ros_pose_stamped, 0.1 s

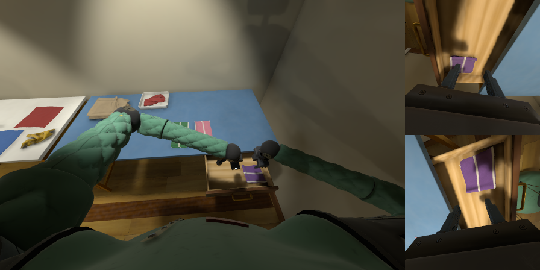R 500 -360 900, 17 0 -99, -99 -1 -17, 56. L 499 -238 899, 17 -31 -94, 98 0 18, 54. Base. Camera 137 -11 1668, 61 -4 -79, -6 -100 0
right_pose: {position: {x: 0.4995, y: -0.3597, z: 0.9004}, orientation: {x: -0.706, y: 0.703, z: -0.059, w: 0.061}}
right_gripper: {position: 0.0561}
left_pose: {position: {x: 0.4992, y: -0.2382, z: 0.8993}, orientation: {x: 0.706, y: 0.685, z: -0.049, w: 0.172}}
left_gripper: {position: 0.0543}
base: {forward: 0.0000, left: 0.0000, turn_left: 0.000}

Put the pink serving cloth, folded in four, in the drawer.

right_pose: {position: {x: 0.5076, y: -0.3535, z: 0.8999}, orientation: {x: -0.706, y: 0.703, z: -0.060, w: 0.061}}
left_pose: {position: {x: 0.5073, y: -0.2321, z: 0.8991}, orientation: {x: 0.706, y: 0.686, z: -0.050, w: 0.172}}
base: {forward: 0.0001, left: 0.0001, turn_left: 0.001}
